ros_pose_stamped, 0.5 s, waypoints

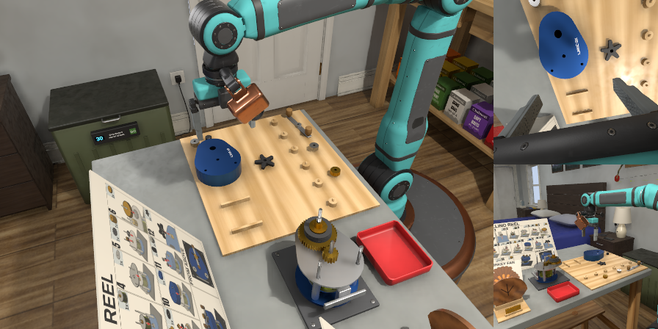R 585 44 1016, 0 1 -100, -100 0 0, 110. Camera 750 708 1510, -22 -71 -66, -94 34 -4
pose: {position: {x: 0.5851, y: 0.0435, z: 1.0158}, orientation: {x: -0.706, y: 0.708, z: 0.003, w: 0.005}}
gripper: {position: 0.1100}

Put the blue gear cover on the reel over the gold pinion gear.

pose: {position: {x: 0.6035, y: -0.0280, z: 0.9392}, orientation: {x: -0.706, y: 0.708, z: -0.001, w: 0.001}}
